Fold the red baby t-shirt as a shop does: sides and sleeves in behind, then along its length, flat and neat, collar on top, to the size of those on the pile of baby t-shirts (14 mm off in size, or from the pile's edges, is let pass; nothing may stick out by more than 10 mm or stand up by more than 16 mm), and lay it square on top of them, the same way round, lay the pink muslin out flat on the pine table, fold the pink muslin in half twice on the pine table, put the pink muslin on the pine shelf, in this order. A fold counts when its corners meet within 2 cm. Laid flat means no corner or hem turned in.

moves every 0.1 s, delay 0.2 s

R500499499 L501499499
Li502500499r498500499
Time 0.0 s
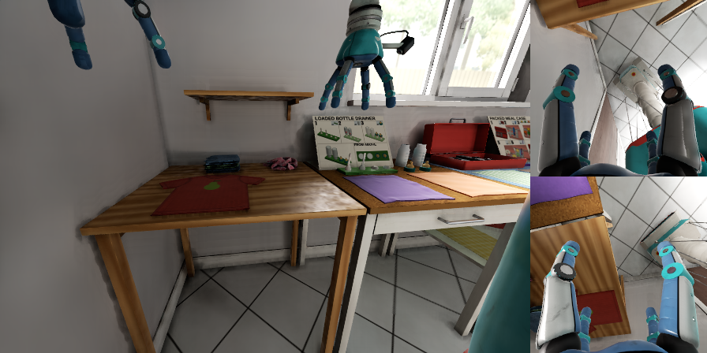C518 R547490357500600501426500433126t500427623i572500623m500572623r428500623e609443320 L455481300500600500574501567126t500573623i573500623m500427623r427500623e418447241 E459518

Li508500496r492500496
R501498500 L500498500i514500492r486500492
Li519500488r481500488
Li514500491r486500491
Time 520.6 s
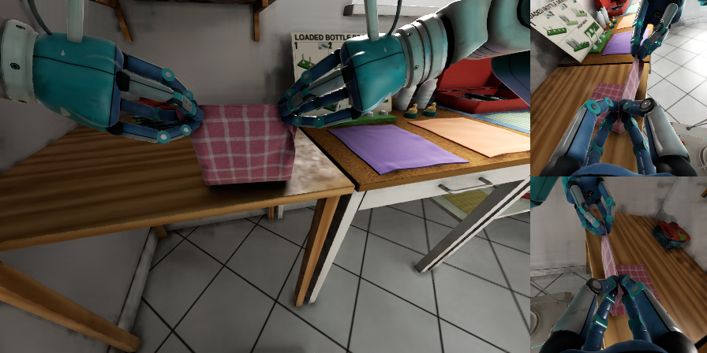C537 R509518318414547519542543580002t500492625i508500627m500507627r492500626e610526275 L475518311571547552570457444004t500509622i507500621m500492621r492500621e419541234 E489537

R498504520483506497500 L497504521483495496500
R498505521483507497500 L496505521483495497500
R497506522484507497500 L496505522484495497500
R498507522484508497500 L496507522484494497500
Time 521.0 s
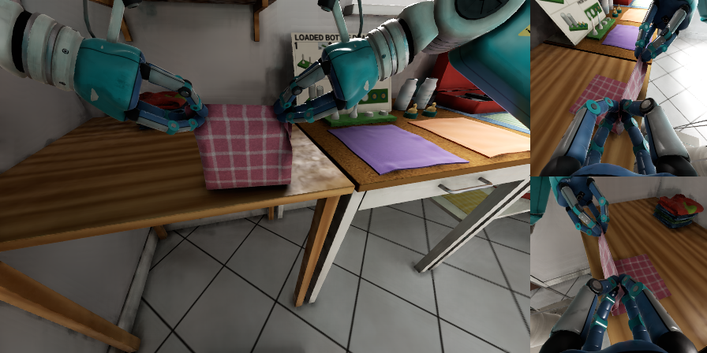C537 R507520326417555513550560562002t500493625i508500627m500507627r492500626e605523282 L474520320572555543570440461004t500509622i507500621m500492621r493500621e421537243 E489537

R498509522484509497500 L496509522484493498500
R497511522484509496500 L496511522484492499500
R498512522484509496500 L496511523484492498500
R498513522485509496500 L496513522484492498500
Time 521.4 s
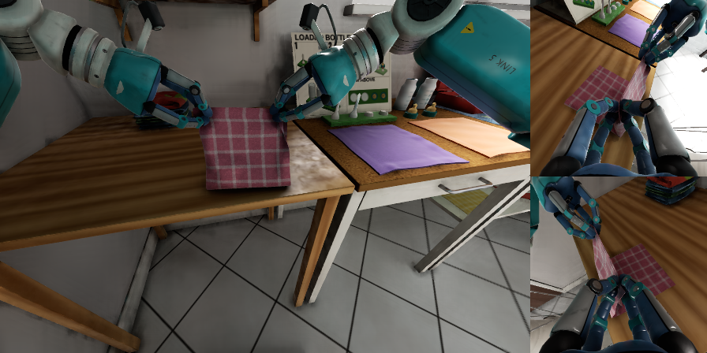C537 R506524336421561508558571540002t500492625i508500627m500507627r492500626e599521289 L473524330571561535569429483005t500510622i507500621m500492621r493500621e423532252 E489537

R498514520486510497500 L496514521485491499500
R498515520486511497500 L496515521486491499500
R498517520486511497500 L496515521486490499500
R499518520486511496500 L496516520486490499500
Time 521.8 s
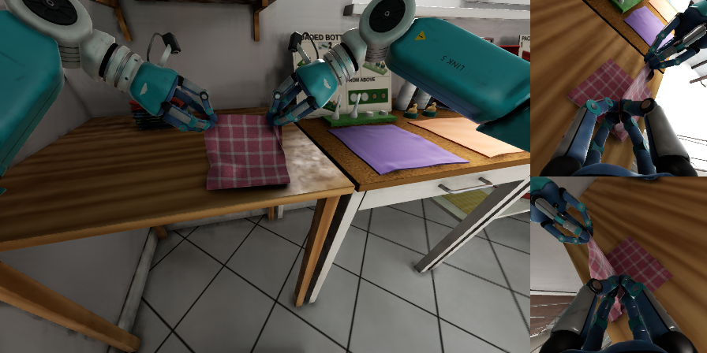C537 R504530345425566504566574515002t500493625i508500627m500507627r492500626e593518294 L471531339569566528567426508005t500510622i507500621m500491621r493500621e425526259 E489537

R499518519487511496500e483498507 L496517519487490499500
R499517517489511498500 L496517517489491499500
R500516515491510499500 L496516515491491499500
R501512512493508499500 L496512512494493499500
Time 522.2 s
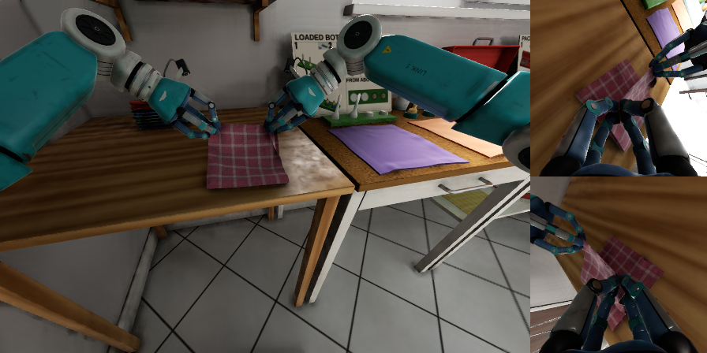C537 R503538353429570501570571489002t500492625i508500627m500507627r492500626e586516297 L470538348568570523563429532005t500510622i507500621m500491621r493500621e428520266 E489537

R501509508495506500500 L496508508496495499500
L497504504
L498501501500498500500
hold
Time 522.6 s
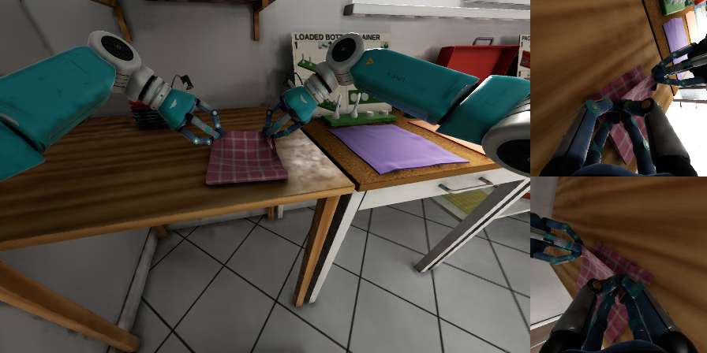C537 R502544358429570501568569473002t500493625i508500627m500507627r492500626e581516298 L470544353567571522557432545005t500510622i507500621m500491621r493500621e429515270 E489537

hold
R502501501499501500500 L497500500499498500500
R502502502497503500500 L497502501498497499500
R502503502496504501500 L497504502496496497500
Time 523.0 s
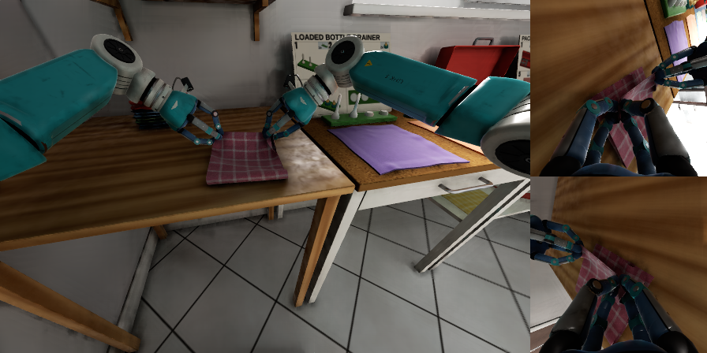C537 R502544359429570501567569472002t500493625i508500627m500507627r492500626e581516298 L470544354568570522556431546005t500510622i507500621m500491621r493500621e429515270 E489537

R502505502495505502500r525500482 L498504502495494496500
R502506502494505502500 L498504502495493496500
R502505502494505502500 L497505502496494497500
R501504503495505502500 L497505502496494497500
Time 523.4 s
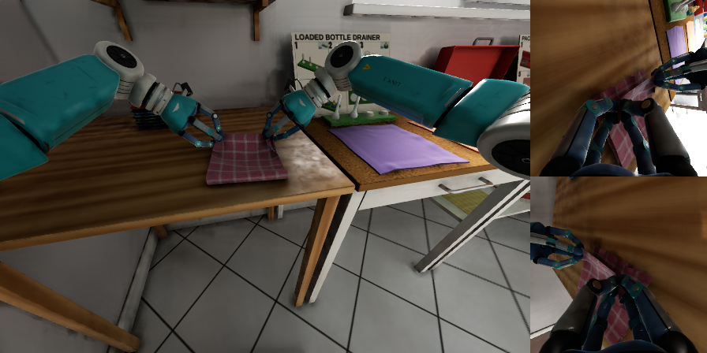C537 R502546360427569501564568465002t500493625i508500627m500507627r492500626e580516298 L470546354569569522550432553005t500510622i507500621m500491621r493500621e430514270 E489537

R502505502495504502500 L498504502496494497500
R502503501496503501500 L498503502497496497500
R502502501497503501500 L497501501498497498500
L497500500
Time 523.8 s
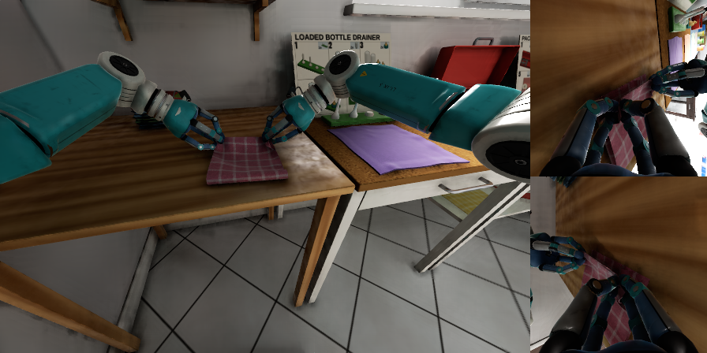C537 R502548361425566499559567455001t500493625i508500627m500507626r492500626e578517298 L470549355571566523542434562005t500510622i507500621m500491621r493500621e431514270 E489537

hold
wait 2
Rt500517490i473500483m500475484r524500484 L498498500t500490494i487500491m500515491r514500491
R502498500t500511493i481500488m500482489r517500489 L498497500t500495497i494500496m500508496r507500496
Rt500497497i500500494m500501495r499500495 Lt500508501i509500501m500493501r491500501
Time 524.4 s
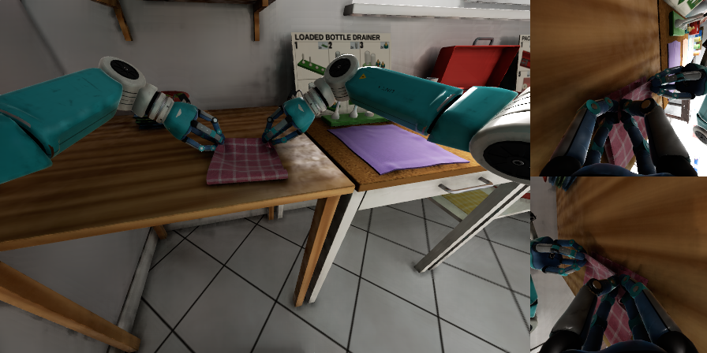C537 R501549361424565499557566451001t500493625i508500627m500507626r492500626e578517298 L470549356572565523539434564005t500510622i507500621m500491621r493500621e431514271 E489537

R503498500t500485498i515500496m500515497r486500497 L497497499t500512501i515500502m500487502r485500502
R503498499t500484499i516500496m500516497r484500498 Lt500513501i516500502m500486501r484500501
R503498499t500487500i515500498m500516498r485500499 L497498499t500507501i510500502r490500502
R506498500t500496501i507500500m500507500r493500501 L494499498m500496501r496500501
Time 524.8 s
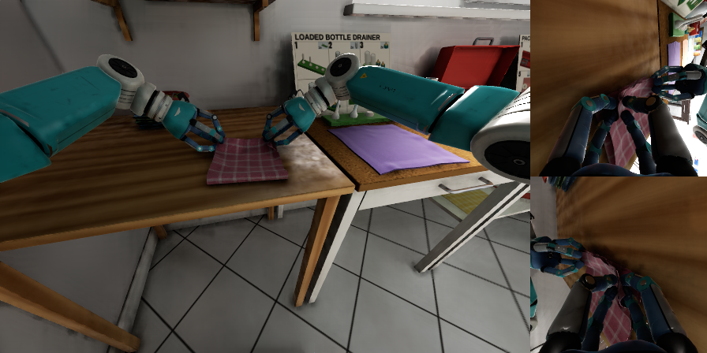C537 R502549361425566499558566451016t500484622i513500623m500514623r486500622e578517298 L469548356572565524539434564021t500518623i516500622m500484622r484500622e430514271 E489537

R510499500i502500501m500502501r499500501 L490499497i501500500
R513499501i499500501m500499501 L487498497
R515498501t500501500 L485498497
R517498502 L483498496
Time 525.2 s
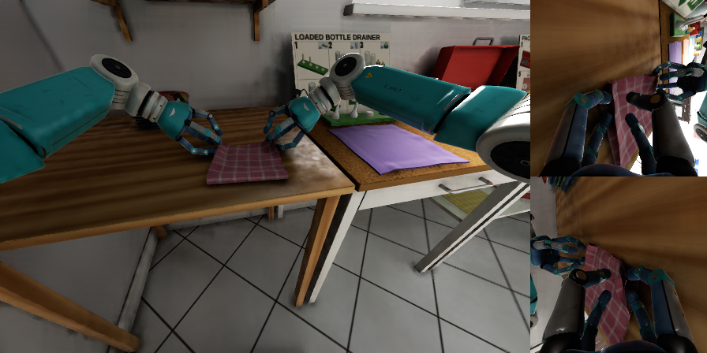C537 R505549361425566500558566452034t500477623i524500623m500524623r476500623e580517298 L466549355572566524539434564033t500523623i523500623m500477623r477500623e429515270 E489537

R518497502 L482497495
R519496502 L482496495
R518493501 L483493494
R517485498 L483485492
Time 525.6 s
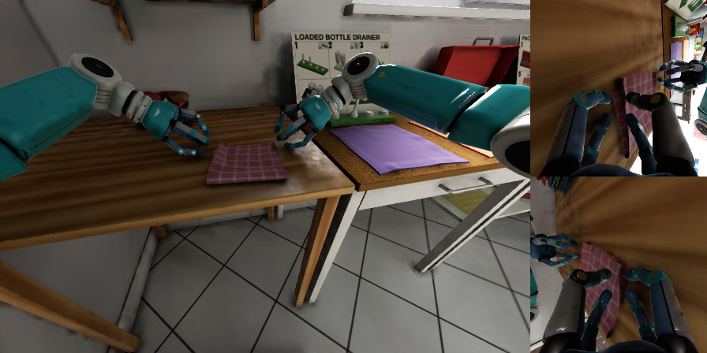C537 R513548363425566500558566452032t500477623i522500623m500523623r477500623e584517298 L458548354572566524539434564032t500523623i523500623m500477624r477500623e425516269 E489537

R514476495e512498498 L485477489
R510471492 L490472486
R505472490 L495472485
R503482493 L498482490
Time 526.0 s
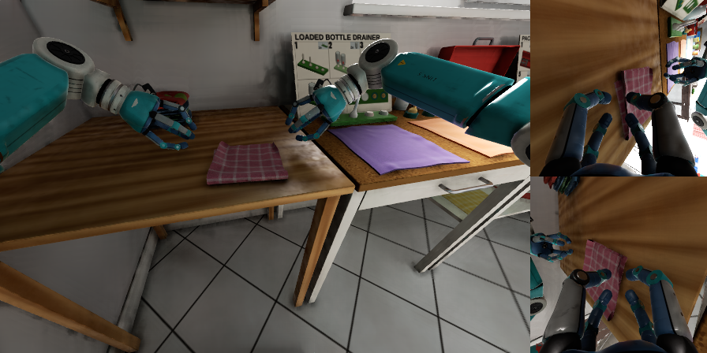C537 R519541362425566500558566452032t500477623i522500623m500523623r477500623e589516297 L452541350572566524539434564032t500523623i523500623m500477624r477500623e421518267 E489537

R501492497 L500492496
hold
hold
hold
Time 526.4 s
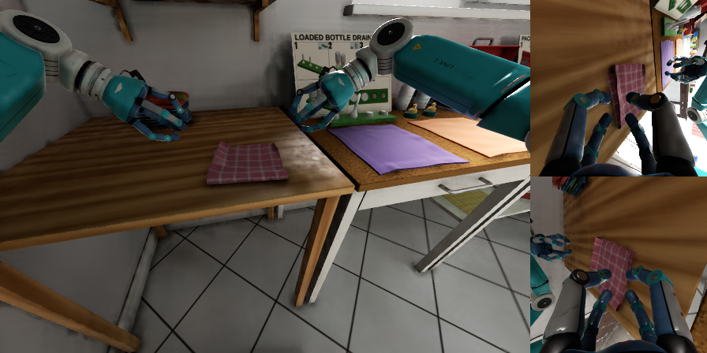C537 R520536360425566500558566451032t500477623i522500623m500523623r477500623e593515296 L451536347572566524539434564032t500523623i523500623m500477624r477500623e420520265 E489537

hold
R494500496502499499500t500496500i504500500m500504500r496500500 L503500501501501501500t500507500i508500501m500492500r492500500
R486501491503498499500 L505501502502502502500i508500501
R479502487504498498500 L508503503504503503500i506500500
R474502485505498498500 L510504505506504503500
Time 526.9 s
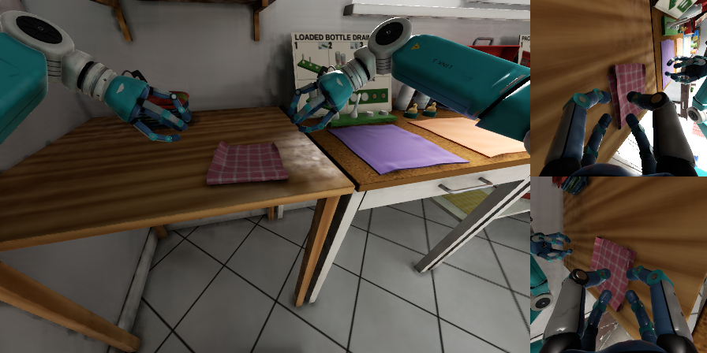C537 R518536359425566500559566453036t500475623i524500623m500524623r476500623e592515296 L452536347571566524540434563039t500527624i526500623m500474624r474500623e420519265 E489537

R472502483506498497500 L511504506506504503500
R471502483506498497500 L510504506505504504500i501500500
R471502483506498498500e487509497 L510504505505504504500
R472503484506498498500 L511505505506504504500
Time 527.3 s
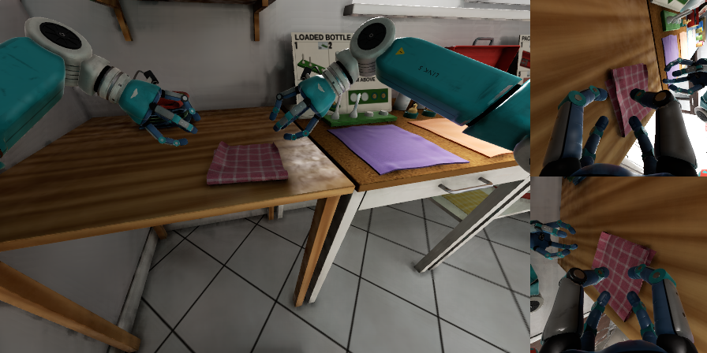C537 R508537353428569503562567460040t500473623i526500623m500527623r474500623e590518295 L456538350570567525547431556047t500530623i530500623m500470624r469500623e422519266 E489537

R472503484506498497500 L511505505506504503500
R472502484506498497500 L511504505506504503500
R472502483506498497500 L510504505505504504500
R472503483506497498500 L511504506505504504500
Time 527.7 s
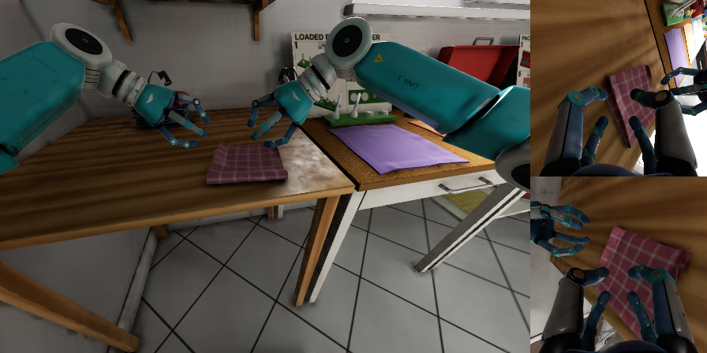C537 R495539346430571507566568468040t500473623i526500623m500527623r474500623e584520294 L460541352568569526554430547047t500530623i530500623m500469624r469500623e424517267 E489537

R472503484506497498500 L511505505505504504500
R472503484506498497500 L511505505506504503500
R473502484506498497500 L510504505506504503500
R476502485505498498500e482504497 L509503505505503503500
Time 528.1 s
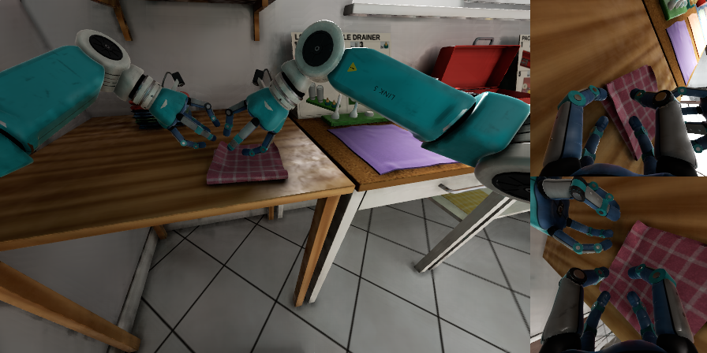C537 R483541339433573511570568477040t500473623i526500623m500527623r474500623e578522294 L465544355565571527561430538047t500530623i530500623m500469624r469500623e427516269 E489537

R482501489504499499500 L507502503504503503500
R488501492503499499500 L505501501
R493499496 L503500501501501501500
R498499498
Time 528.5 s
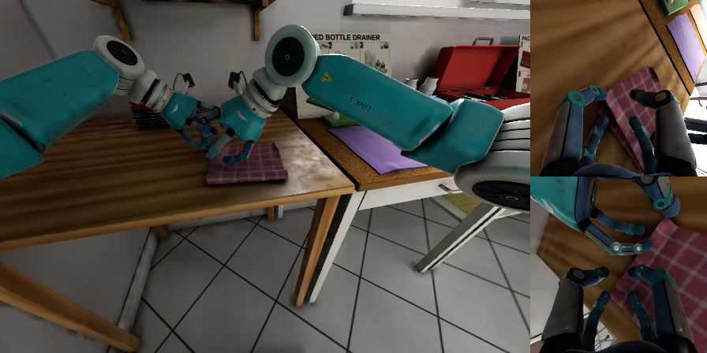C537 R474543334434574514572567483040t500473623i526500623m500527623r474500623e571523293 L468546357563572528565431531047t500530623i530500623m500469624r469500623e429515270 E489537

hold
hold
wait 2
R499503500 L502503499
R497507500 L504507500
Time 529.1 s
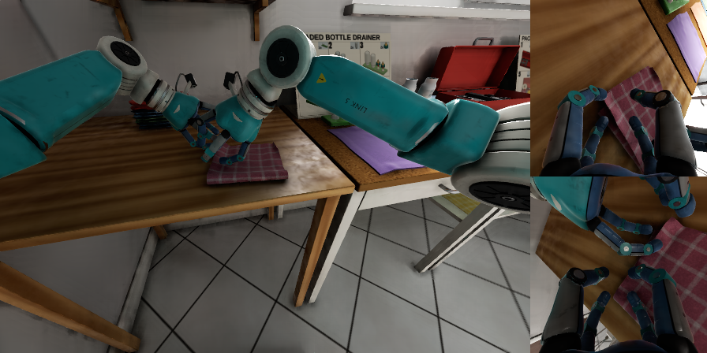C537 R473543333435574515573567484040t500473623i526500623m500527623r474500623e570523293 L468546358563572528566431530047t500530623i530500623m500469624r469500623e429514271 E489537

R496509499 L505507500
R497508499 L505504500
R498507499 L504502500
R498505500 L502501500
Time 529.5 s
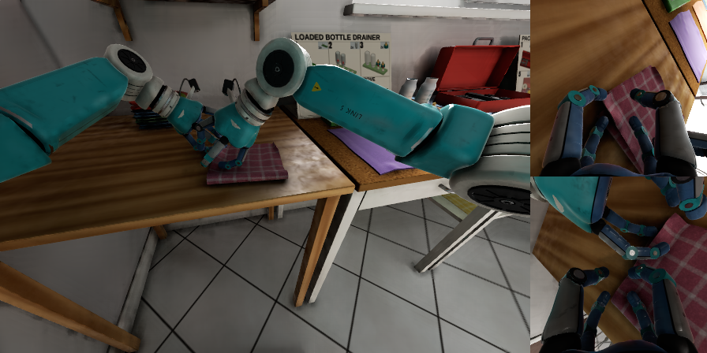C537 R472546333435574514573567484040t500473623i526500623m500527623r474500623e569524293 L470549358563572528566431530047t500530623i530500623m500469624r469500623e430514271 E489537

R499503500
R500502499
R501501499
R500499499 Lm500498500
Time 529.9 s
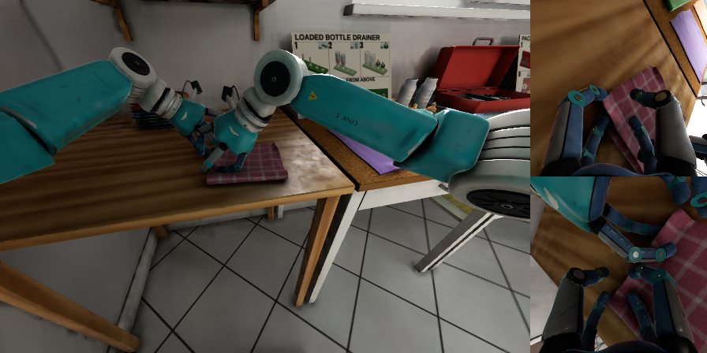C537 R471549334435574515573567484040t500473623i526500623m500527623r474500623e568524292 L471550358563572528566431530046t500530623i530500623m500471623r469500623e431514271 E489537

R500498497
R500498495
R500498493
R499498493 Lm500497501
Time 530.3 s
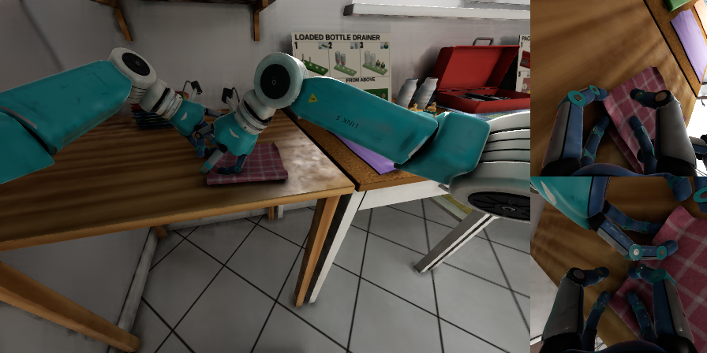C537 R471549333435574515573567484040t500473623i526500623m500527623r474500623e569525291 L471550358563572528566431530046t500530623i530500623m500471623r469500623e431514271 E489537

R499498493
R499498493 Lm500496501
R500498494
R500498495 Lm500496501
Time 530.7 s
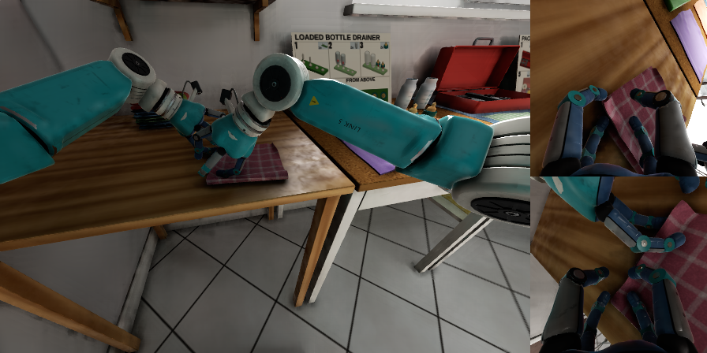C537 R471550330435574515573567484040t500473623i526500623m500527623r474500623e569526291 L471550358563572528566431530046t500530623i530500623m500471623r469500623e431514271 E489537

hold
Lm500495501
hold
hold
Lm500495501
hold
Lm500494501
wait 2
R500493500 L498496499
R501488500 L496491498
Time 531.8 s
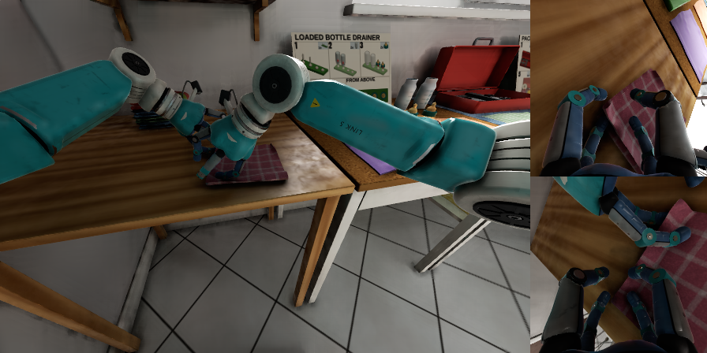C537 R471550329435574515573567484040t500473623i526500623m500527623r474500623e569526290 L471550358563572528566431530046t500530623i530500623m500470623r469500623e431514271 E489537

R508483505 L495486498
R518482511500499499500t500501500i499500500m500499500r501500500 L499483499t500495500i496500500m500503501r505500500
R530486519500493497500t500503499i496500499m500496499r504500499 L508486502499502504500t500494500i495500500m500505500r506500500
R539492526499488495500t500503500i498500500m500497500r503500500e521483515 L517492504497504508500i495500500m500507500r506500500
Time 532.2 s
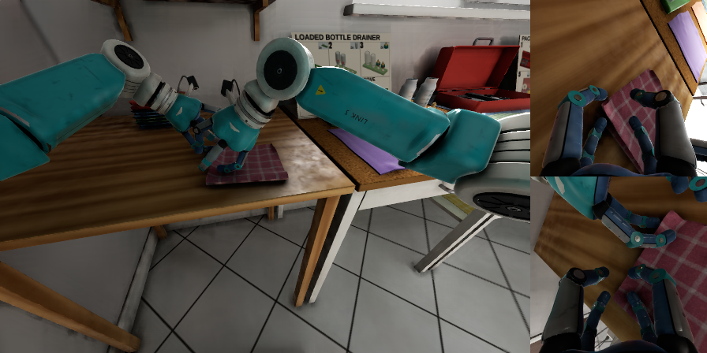C537 R473545331435574515573567484040t500473623i526500623m500527623r474500623e570525291 L469546358563572528566431530051t500530623i530500623m500465624r469500623e430514271 E489537

R541496532499491496500t500503499i497500499m500497499r504500499 L522498505497503506500i496500500m500507499
R535500535t500499500i501500500m500501500r501500500 L522503504t500498499i498500499m500504498r503500499
R526504537t500499500i500500501m500500501r499500500 L516507503t500499500i499500500m500504500r501500500
R518509536t500500501i500500501 L509509501m500503500
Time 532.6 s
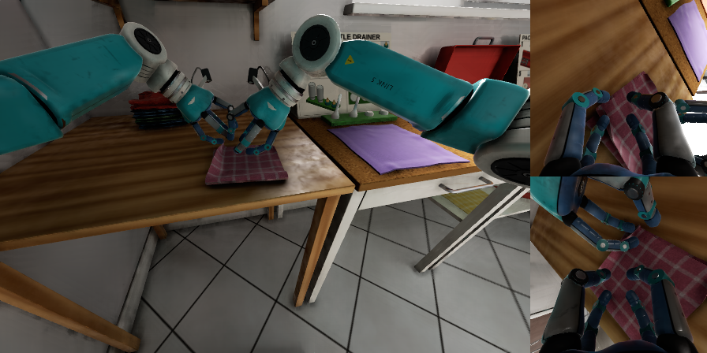C537 R489542342438578506577563492033t500477623i523500623m500523623r477500623e578518297 L476544359559578523572437530038t500524623i525500623m500473624r476500623e433508275 E489537

R509510530r499500500 L502508500
R504511522 L497506499
R503508513 L494504498
R505506506 L493503498
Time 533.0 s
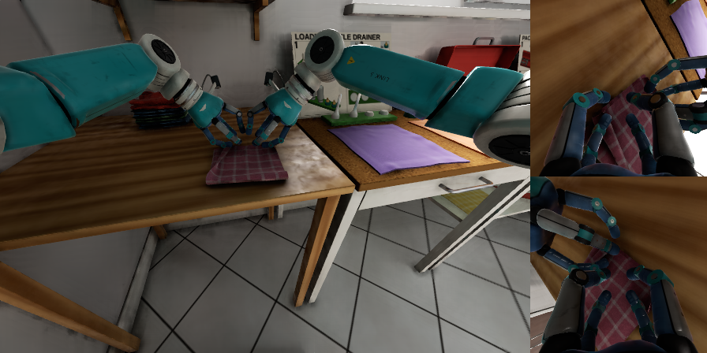C537 R495546357437578506577563492034t500476624i524500623m500524624r476500623e579514300 L479548360559578524572437530034t500523623i524500623m500476623r476500623e437506276 E489537

R507503503 L493501498
R508503502 L493501497
R508502501 L493501497
R508501500 L493501498m500498501
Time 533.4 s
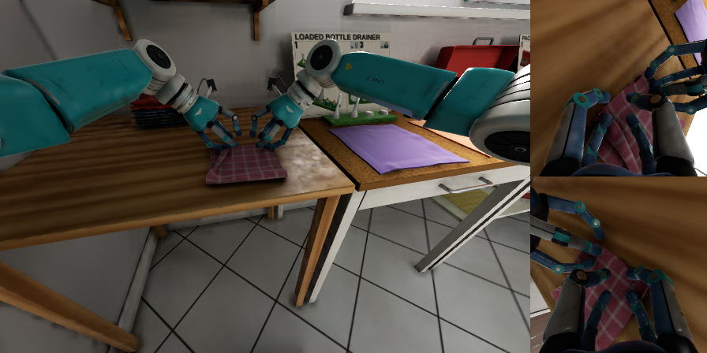C537 R497549360437578506577563492034t500476624i524500623m500524624r476500623e577513301 L476550360559577524571437530033t500523623i524500623m500477623r476500623e435507275 E489537

R508500500 L493501498m500496501
R507500501 L493501498
R505500501 L495500498m500494502
R503499500 L497500499m500493502
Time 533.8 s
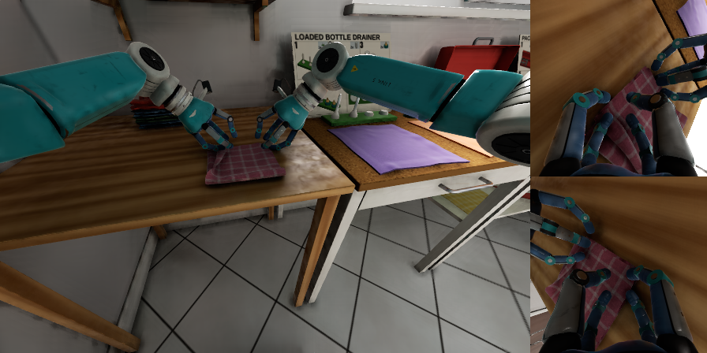C537 R501550360437578506577563492034t500476624i524500623m500524624r476500623e579513301 L473550359559577524571437530030t500523623i524500623m500480622r476500623e434509275 E489537

L499500499500500501500m500492502
hold
R500496500 L500497499m500491503
R501492499 L499494498
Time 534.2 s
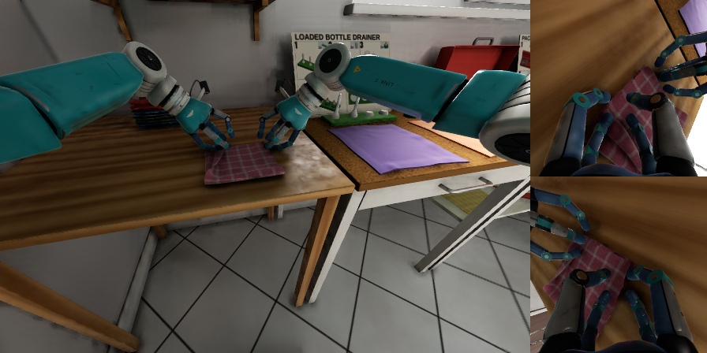C537 R502550361437578506577563492034t500476624i524500623m500524624r476500623e580513301 L472550359558578524572437530031t500523623i524500623m500479622r476500623e433509274 E489537

R503485499 L497487497m500491503
R506479498 L493481495m500494501
R511475497e510496500 L485475492m500499500e485505496
R516475496 L480475490m500504499
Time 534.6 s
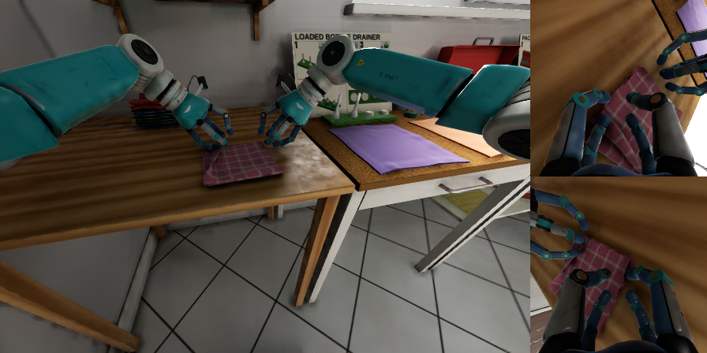C537 R503546361437578506577563492034t500476624i524500623m500524624r476500623e581513301 L471547358558578524572438530038t500523623i524500623m500472625r476500623e432509274 E489537

R511483496 L486483493m500505499
R505493498 L495493497
Lm500503499
hold
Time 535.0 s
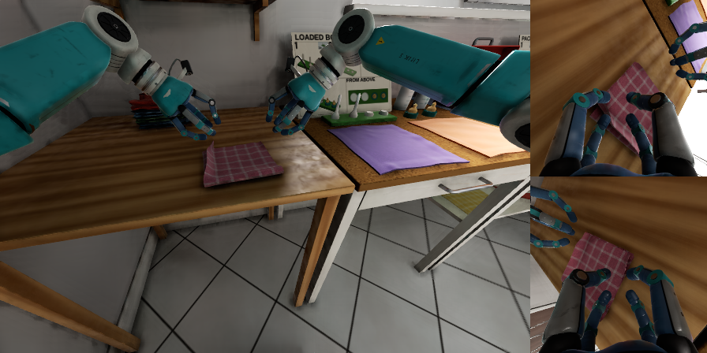C537 R507538360437578506577563492034t500476624i524500623m500524624r476500623e586511301 L465540355558578524572437530036t500523623i524500623m500474624r476500623e427512272 E489537

hold
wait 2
Rt500505499i496500499m500495499r503500500 L501498499502504501500t500502500i501500500m500499500r499500500
R499498499i494500499m500494499r504500500 L501498498504507503500
R498499499i495500500 L501499497505511505500
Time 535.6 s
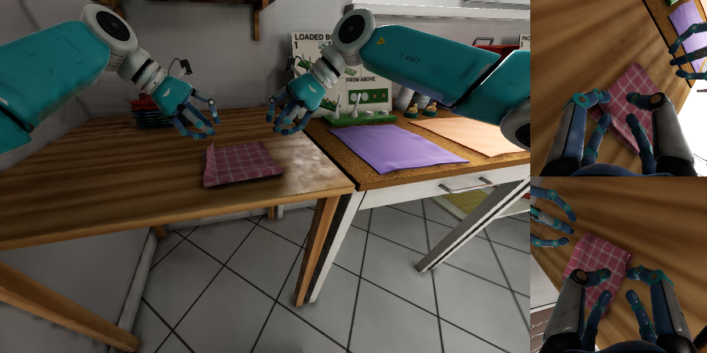C537 R507539360437578506577563492034t500476624i524500623m500524624r476500623e586511301 L465540355558578524572437530034t500523623i524500623m500476623r476500623e427512272 E489537

R498499499t500501500i499500500m500499500r501500500 L502499497506514506500
R497500498t500502499i498500499m500497499r503500499 L503498498507515507500
R495500498t500501500i499500500m500499500r503500500 L504498498507515507500
R493501497i497500499m500497499r503500499 L505498498506516507500
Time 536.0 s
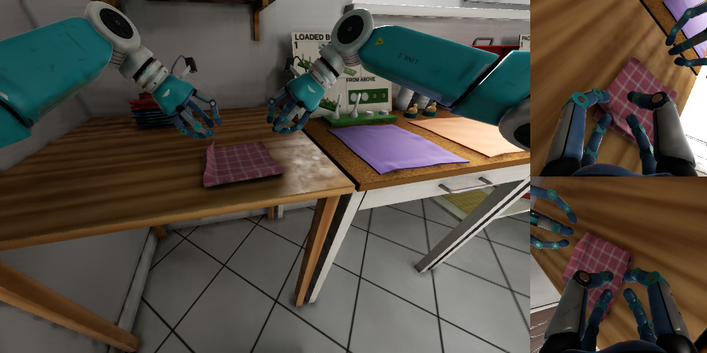C537 R507539360437578506577563492024t500481623i519500623m500519623r479500623e586511301 L466540355556580520579441514037t500525623i525500623m500475623r475500623e426510273 E489537

R493501498t500501500i497500499 L506499498506516507500
R492502498t500499500i501500500m500501500r499500500 L506499499507515507500
R492502497t500501500i499500500m500499500r502500500 L506499499507515507500
R491503497i499500500 L507499499507515507500
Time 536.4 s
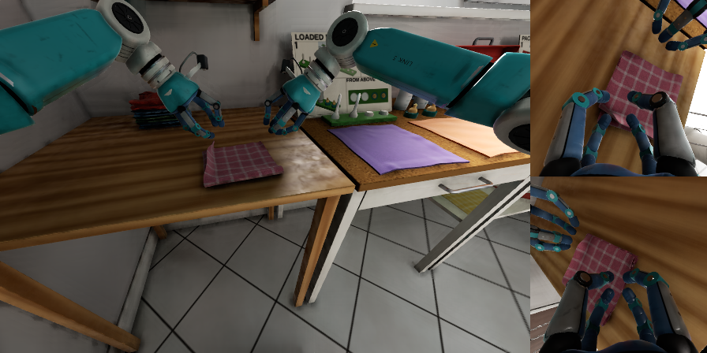C537 R504540359437578506577563492021t500482623i517500622m500516622r482500622e584511301 L467540354552584516586449489037t500525623i525500623m500475623r475500623e427506275 E489537

R490504497 L508499499507515507500
R489504497t500499501i502500501m500502501r499500501 L507500500507515506500
R488504497i502500501 L507499501506515506500
R484508497t500499500 L510502501504510504500
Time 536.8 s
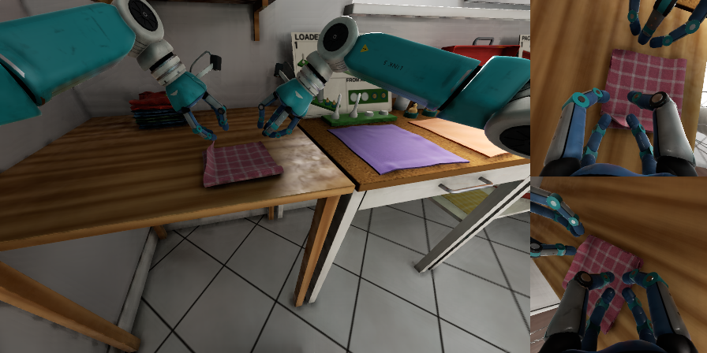C537 R500542358437578506577563492020t500483623i516500622m500516622r484500622e581512301 L470540354546588513585461466037t500525623i525500623m500475623r475500623e429503277 E489537

R481512497 L512506501502505502500
R482515498 L511512501
R486517498 L507517501
R492512498 L498518499
